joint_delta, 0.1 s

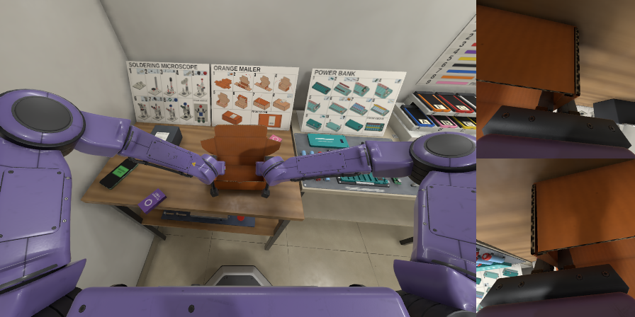R joints 103 34 55 115 -118 -71 122, 541 -114 854, 63 -1 -78, 2 100 1, 13. L joints 119 16 37 112 -115 -53 129, 545 96 852, 61 -1 -79, 2 100 1, 13. Torso joints 728. Base. Head 0 52. Camera 126 0 1437, 62 0 -78, 0 -100 0

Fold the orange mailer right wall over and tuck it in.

R499495502505494507496487 L507510495521496486523487 B500500500 E500500
